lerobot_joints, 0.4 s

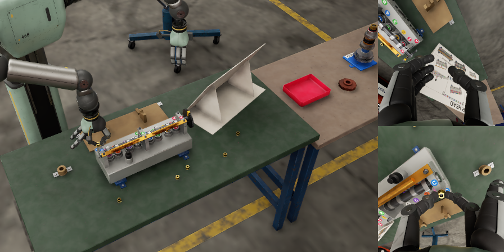R joints 100 15 -116 84 -66 13 -69, 571 -56 164, 0 2 -100, -66 -75 -1, 10, tips 0 -14 145, 23 98 134, 0 14 146, -23 103 128. L joints 127 49 -130 89 -80 23 70, 559 414 318, 1 -1 -100, -60 80 -1, 28, tips 0 24 145, 23 -22 146, 0 -22 146, -23 -23 147. Torso joints 855. Base. Camera 1643 -614 1438, -49 49 -72, 71 71 0
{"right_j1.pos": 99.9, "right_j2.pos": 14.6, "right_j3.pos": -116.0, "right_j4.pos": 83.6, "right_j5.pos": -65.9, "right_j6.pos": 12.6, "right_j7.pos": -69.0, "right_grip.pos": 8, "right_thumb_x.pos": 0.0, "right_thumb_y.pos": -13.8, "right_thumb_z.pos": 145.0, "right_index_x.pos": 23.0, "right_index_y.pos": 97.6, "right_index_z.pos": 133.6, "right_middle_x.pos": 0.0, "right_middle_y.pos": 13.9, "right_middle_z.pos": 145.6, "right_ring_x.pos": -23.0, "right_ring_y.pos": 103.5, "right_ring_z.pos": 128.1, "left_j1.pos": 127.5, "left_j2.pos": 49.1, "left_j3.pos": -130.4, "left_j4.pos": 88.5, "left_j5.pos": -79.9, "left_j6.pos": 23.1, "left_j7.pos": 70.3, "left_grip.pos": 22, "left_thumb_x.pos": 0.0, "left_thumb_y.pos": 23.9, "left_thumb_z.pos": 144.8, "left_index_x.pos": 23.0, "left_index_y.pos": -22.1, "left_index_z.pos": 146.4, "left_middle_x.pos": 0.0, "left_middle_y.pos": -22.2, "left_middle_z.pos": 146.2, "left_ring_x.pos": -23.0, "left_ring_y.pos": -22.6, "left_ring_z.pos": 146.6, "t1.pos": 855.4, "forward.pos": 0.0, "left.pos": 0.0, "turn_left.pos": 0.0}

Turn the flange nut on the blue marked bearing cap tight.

{"right_j1.pos": 97.6, "right_j2.pos": 15.5, "right_j3.pos": -112.1, "right_j4.pos": 82.9, "right_j5.pos": -69.2, "right_j6.pos": 10.0, "right_j7.pos": -19.7, "right_grip.pos": 0, "right_thumb_x.pos": 0.0, "right_thumb_y.pos": -8.6, "right_thumb_z.pos": 143.1, "right_index_x.pos": 23.0, "right_index_y.pos": 101.0, "right_index_z.pos": 130.4, "right_middle_x.pos": 0.0, "right_middle_y.pos": 8.5, "right_middle_z.pos": 143.7, "right_ring_x.pos": -23.0, "right_ring_y.pos": 103.6, "right_ring_z.pos": 128.0, "left_j1.pos": 127.6, "left_j2.pos": 49.1, "left_j3.pos": -130.4, "left_j4.pos": 88.5, "left_j5.pos": -79.9, "left_j6.pos": 23.1, "left_j7.pos": 70.3, "left_grip.pos": 23, "left_thumb_x.pos": 0.0, "left_thumb_y.pos": 23.6, "left_thumb_z.pos": 144.5, "left_index_x.pos": 23.0, "left_index_y.pos": -21.9, "left_index_z.pos": 146.3, "left_middle_x.pos": 0.0, "left_middle_y.pos": -23.1, "left_middle_z.pos": 146.2, "left_ring_x.pos": -23.0, "left_ring_y.pos": -22.7, "left_ring_z.pos": 146.5, "t1.pos": 854.9, "forward.pos": 0.0, "left.pos": -0.1, "turn_left.pos": 0.0}
